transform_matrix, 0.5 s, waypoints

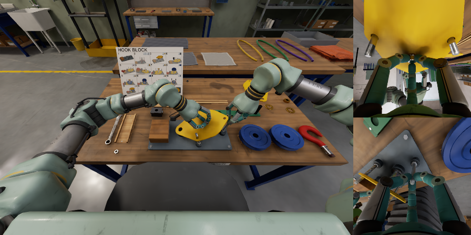R 444 -251 934, -2 21 -98, -89 -45 -7, 5, tips 0 -9 146, 10 6 146, -9 5 145. L 437 -128 942, 2 -72 -70, 88 35 -33, 13, tips 0 15 147, 13 -7 146, -13 -7 146. Base. Head 0 50. Camera 103 -1 1366, 64 0 -77, 0 -100 0
right matrix: 0.452 -0.892 -0.025 0.444 -0.870 -0.446 0.211 -0.251 -0.199 -0.074 -0.977 0.934; gripper: 0.005; thumb: 0.000 -0.009 0.146; index: 0.010 0.006 0.146; middle: -0.009 0.005 0.145
left matrix: -0.478 0.878 0.025 0.437 0.603 0.349 -0.718 -0.128 -0.639 -0.328 -0.696 0.942; gripper: 0.013; thumb: 0.000 0.015 0.147; index: 0.013 -0.007 0.146; middle: -0.013 -0.007 0.146
base: 0.000 0.000 0.000
head: 0.002 0.871

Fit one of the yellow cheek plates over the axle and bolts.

right matrix: 0.451 -0.892 -0.025 0.444 -0.870 -0.446 0.211 -0.251 -0.199 -0.074 -0.977 0.927; gripper: 0.000; thumb: 0.000 0.002 0.140; index: -0.005 -0.004 0.135; middle: 0.004 -0.002 0.137
left matrix: -0.477 0.879 0.024 0.436 0.602 0.347 -0.719 -0.129 -0.640 -0.328 -0.694 0.943; gripper: 0.000; thumb: 0.000 0.011 0.145; index: 0.007 -0.003 0.143; middle: -0.012 -0.007 0.146
base: 0.000 0.000 -0.001
